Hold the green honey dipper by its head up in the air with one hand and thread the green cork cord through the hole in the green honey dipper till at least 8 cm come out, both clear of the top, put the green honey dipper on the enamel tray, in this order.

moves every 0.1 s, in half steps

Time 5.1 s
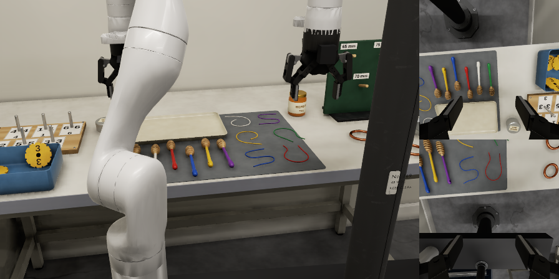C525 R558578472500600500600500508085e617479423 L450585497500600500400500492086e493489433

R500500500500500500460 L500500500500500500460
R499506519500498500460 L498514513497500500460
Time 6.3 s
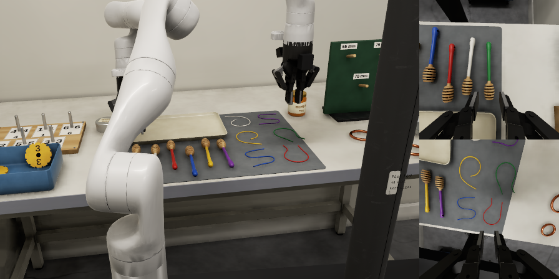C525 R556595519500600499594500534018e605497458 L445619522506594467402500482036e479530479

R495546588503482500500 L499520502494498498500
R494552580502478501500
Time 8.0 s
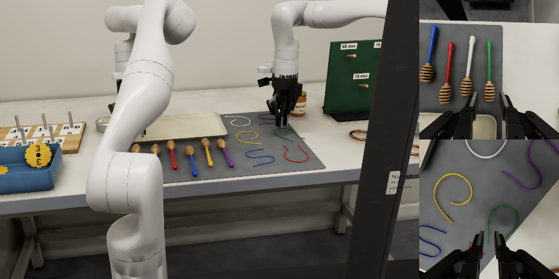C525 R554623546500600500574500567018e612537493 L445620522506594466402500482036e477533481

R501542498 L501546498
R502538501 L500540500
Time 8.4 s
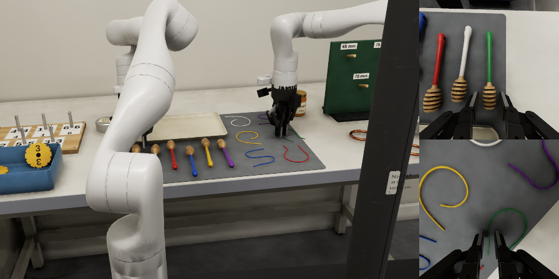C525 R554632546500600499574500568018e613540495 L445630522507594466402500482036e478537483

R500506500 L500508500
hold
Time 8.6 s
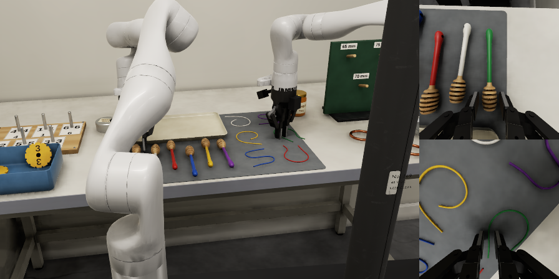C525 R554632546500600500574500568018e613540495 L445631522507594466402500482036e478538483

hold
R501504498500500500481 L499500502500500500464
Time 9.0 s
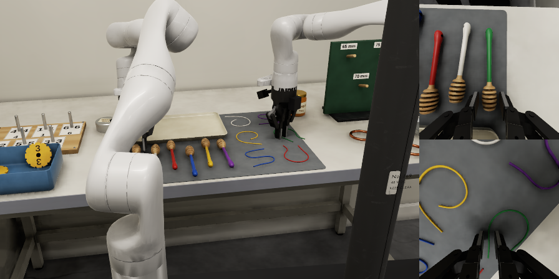C525 R554632546500600500574500568018e613540495 L445631522507594466402500482036e478538483

hold
hold
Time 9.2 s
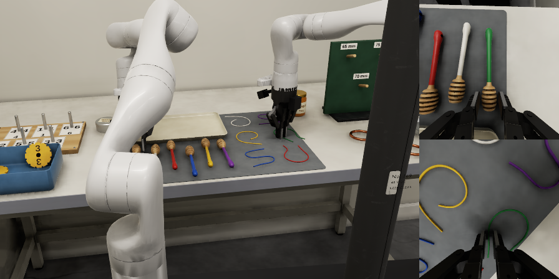C525 R554632546500600500574500568006e613540495 L445631522507594466402500482027e478538483

hold
hold
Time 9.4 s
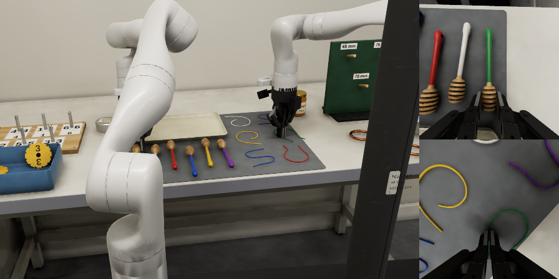C525 R554632546500600500574500568001e613540495 L445631522507594466402500482024e478538483

hold
hold
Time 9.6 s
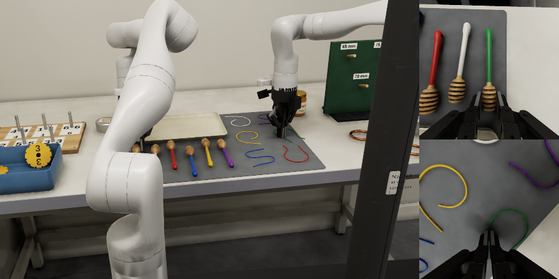C525 R554632546500600500574500568001e613540495 L445631522507594466402500482024e478538483

hold
hold
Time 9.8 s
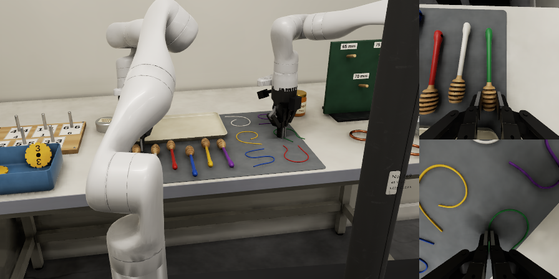C525 R554632546500600500574500568001e613540495 L445631522507594466402500482024e478538483

R501486496 L503472500
R504470491 L503448500501504498500
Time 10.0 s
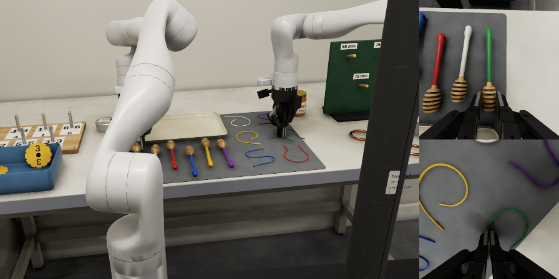C525 R555631545500600500574500568001e613540495 L446627522507594466402500482024e478537482

R504456491 L502442501509524492500e487444473
R503454490 L503462500513544482500e467428464
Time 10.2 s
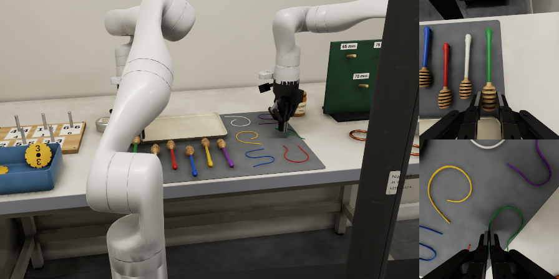C525 R555626544500600500574500568001e614536493 L446622522507595469400505494024e477531480

R502456487 L503468500517554477500e453422456
R501454488 L506466499521560478500e448422449
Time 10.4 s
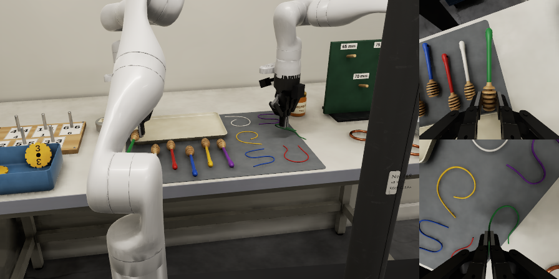C525 R555622543500600500574500568001e615533492 L446620522509596472401512511024e472523475

R502456491 L507468500523562479500e445426447
R500458490 L507472500523562479500e437438447
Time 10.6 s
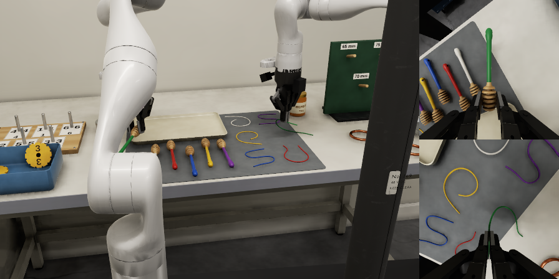C525 R555616541500600500574500568001e615531491 L447615522511597480411519541024e466515469

R497456490 L507472500523562482500e433446446
R494454491502500501500 L506472499523562485500e431452445
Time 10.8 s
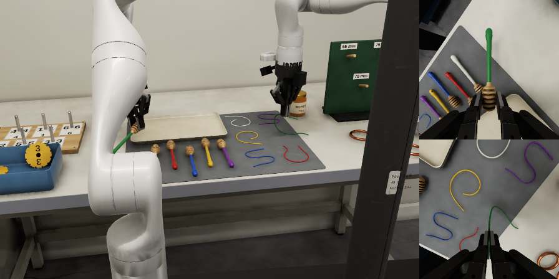C525 R555611540500600500574500568001e615528490 L448613522514598485425520563024e458509464

R495458489500502503500 L509472502525562486500e430460446
R492458491502502504500 L510476500524562488500e431468449
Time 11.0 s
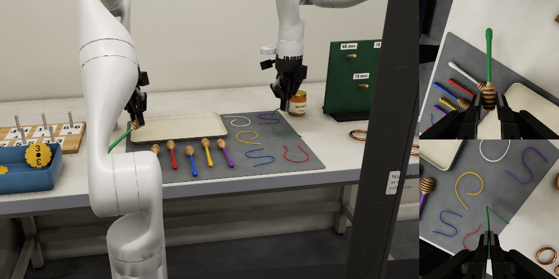C525 R554606539498600501574501567001e616526488 L448610522516598491443517581024e451505458

R490458493504502505500 L508476499524562491500e431474449
R489458492504502505500 L510476500526562492500e431482449
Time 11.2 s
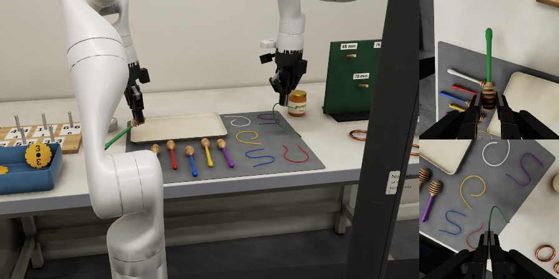C525 R553603539497600502575501567001e616523487 L449608522517598494459512590024e443502453

R489458495504502505500 L510476500526560492500e430488451
R486460495504502505500 L510478500526560495500e431494452
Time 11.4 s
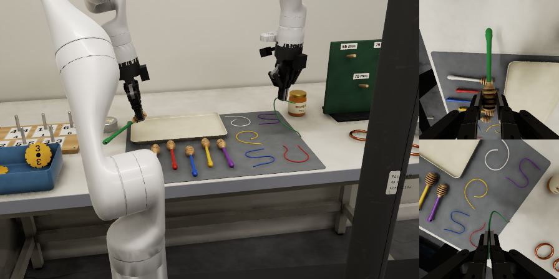C525 R552597538494600504575501566001e617521485 L450605522519598501488501599024e436501447

R485460494502504507500 L510478500528560496500e430500454
R482462494502504507500 L513476499527558497500e435504457
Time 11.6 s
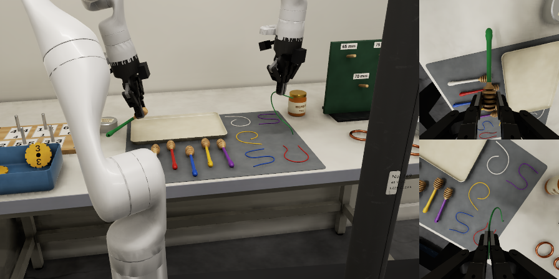C525 R550593537492600505576503565001e617519484 L451602522521597507511490599024e428500442

R481464499504502505500 L511480498526556499500e453502463
R480466497504502505500 L511482498526554502500e469496465
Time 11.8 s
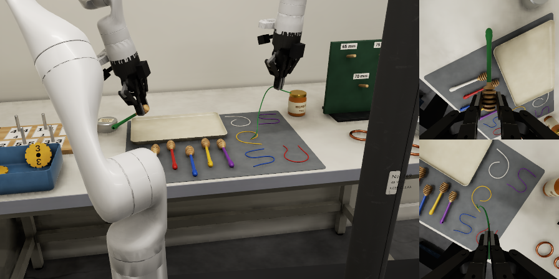C525 R548589537490599507577503564001e617517482 L453600521523597512532481593024e423501438

R478468496504502505500 L511482498526552502500
R477468498504502508500 L513482499526552505500
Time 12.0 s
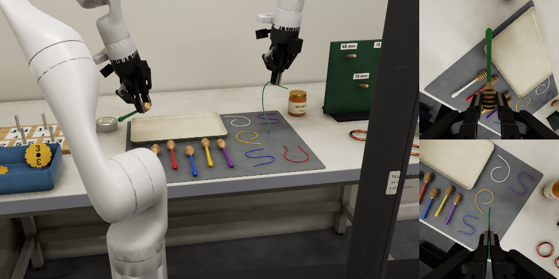C525 R546586537489599508577504564001e616516481 L454599521524596516545475585024e420500435

R476470499504502508500 L511482498528552506500
R477470501504504505500 L514482498527554507500
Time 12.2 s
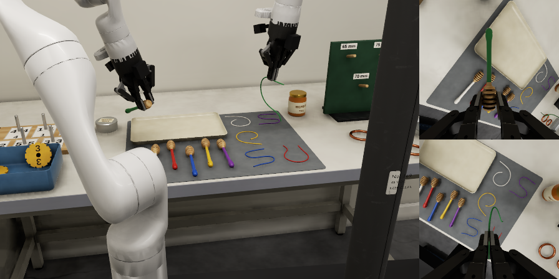C525 R543582537485598510578505563001e616515480 L455596521526594522566466567024e418499431

R470470500504504505500 L512484497528554509500e469504468
R469470502504502508500 L514484498530554510500e466508468
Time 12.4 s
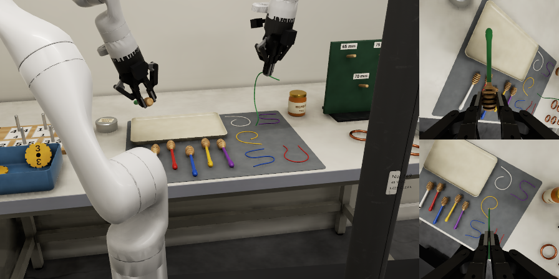C525 R539579537483598511578506562001e614514479 L457594521527592527580463548024e415499428

R469472502504502508500 L514484498532554511500e466508468
R468472504504504508500 L517482497534556515500e468508469
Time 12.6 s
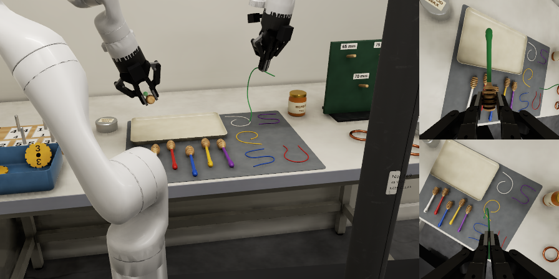C525 R536575537480597513579508561001e612514479 L458592521529590532589462525024e411500424

R460474500506504509500 L517482497534558518500
R460476503506504509500 L517482497536558519500
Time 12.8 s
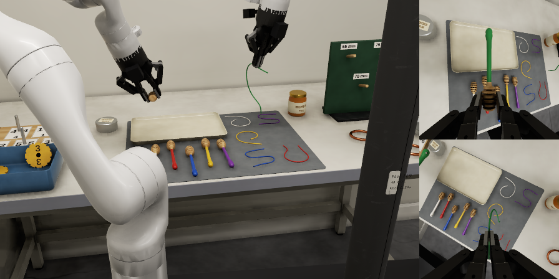C525 R533573537478597515579509560001e610513478 L460591520530588536594466505024e408501421

R458476506506504509500 L517484497536558522500
R455478507506502509500 L520484497538560526500
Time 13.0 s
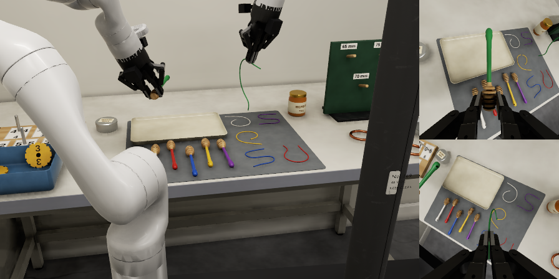C525 R527570538474595517580511559001e608513477 L462588520532585543594478473024e405502417

R454482506506504509500 L522482497540560527500e465522474
R451482506506504512500 L522482497542560531500e465524474
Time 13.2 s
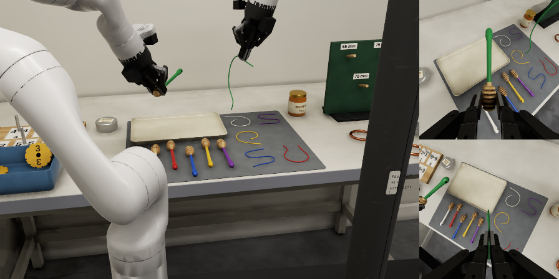C525 R522568538471594520580512558001e605514476 L465586519533581548586494450024e401504415

R445482507506504512500 L522484497547562534500
R442484507508504513500 L528482496549564538500
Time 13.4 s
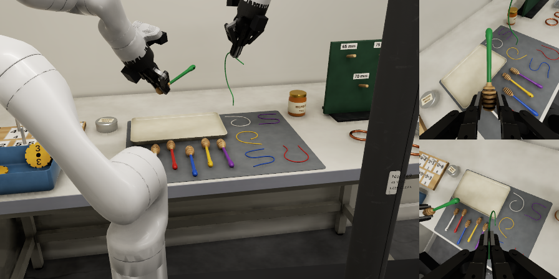C525 R517566539469592522581514558001e602515476 L467585519534578553576511435024e397507412

R441486509508506516500 L528482493550562544500
R440490508507506518500 L528484493545556540500
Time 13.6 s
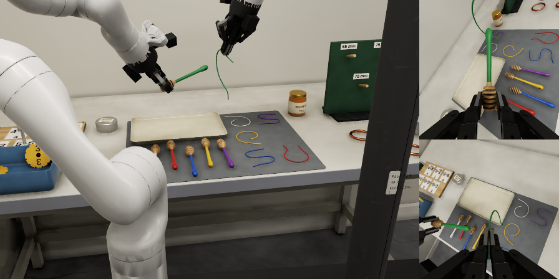C525 R511565540464590525581517556001e600515475 L470583519535573559554536424024e396508410

R438494507509506519500 L521488495535542533500
R444498506510506520500e520492503 L511494498522524521500
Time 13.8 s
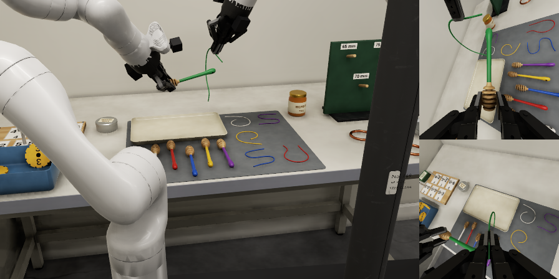C525 R502564541458586529581521555001e599515475 L472581518536568564533555423024e395508408

R457502501511508523500 L508496499510510507500
R476502499509506522500 L500500500502502501500
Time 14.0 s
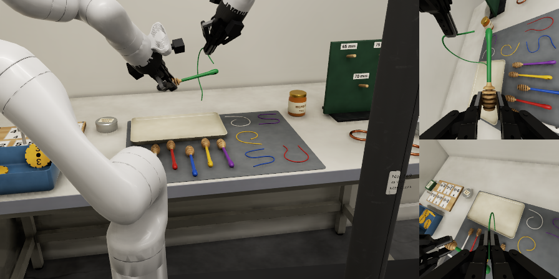C525 R498565541452581534581526553001e602514475 L473581518536567564530557423024e395508408

R489502495505504516500
R499502494503502510500
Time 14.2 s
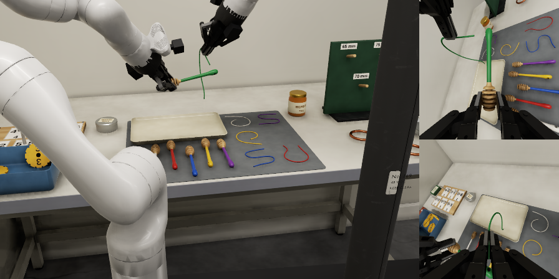C525 R497565541449578536580528552001e607511475 L473581518537567564530557423024e395508408

hold
hold
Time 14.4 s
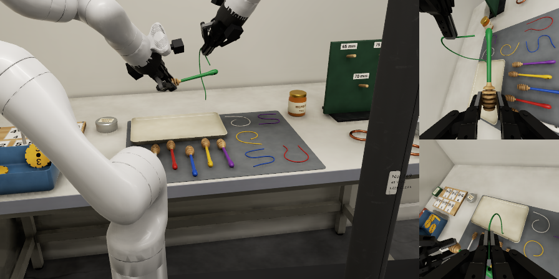C525 R497565540448577536580529553001e608511475 L473581518537567564530557423024e395508408

hold
hold
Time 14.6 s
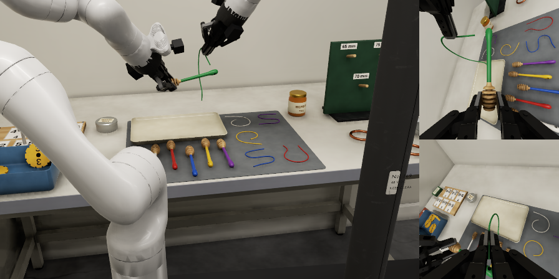C525 R497565540448577536580529553001e609511475 L473581518537567564530557423024e395508408

hold
hold
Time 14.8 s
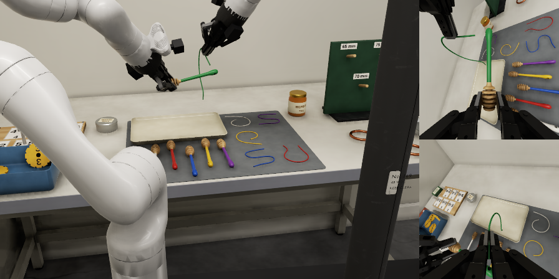C525 R497565540448577536580529553001e609511475 L473581518537567564530557423024e395508408

hold
hold
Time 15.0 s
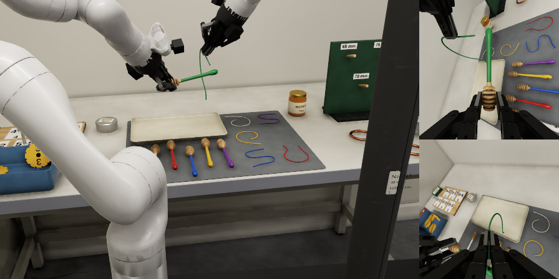C525 R497565540448577536580529553001e608511475 L473581518536567564530557423024e395508408

hold
hold
